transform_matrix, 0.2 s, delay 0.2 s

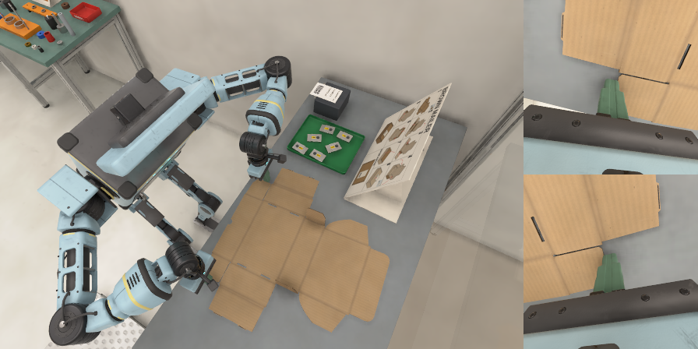R 488 -202 834, 18 3 -98, 14 -99 -1, 0. L 431 211 834, 16 4 -99, 14 -99 -2, 0. Base. Camera 814 -254 1864, -34 39 -86, 82 56 -7
right matrix: 0.974 0.142 0.176 0.488 0.138 -0.990 0.033 -0.202 0.179 -0.008 -0.984 0.834; gripper: 0.000
left matrix: 0.976 0.142 0.163 0.431 0.137 -0.990 0.039 0.211 0.167 -0.015 -0.986 0.834; gripper: 0.000
base: 0.000 0.000 0.000

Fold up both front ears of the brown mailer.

right matrix: 0.974 0.147 0.174 0.487 0.141 -0.989 0.049 -0.189 0.180 -0.024 -0.983 0.860
left matrix: 0.976 0.139 0.166 0.433 0.137 -0.990 0.023 0.201 0.168 0.001 -0.986 0.861
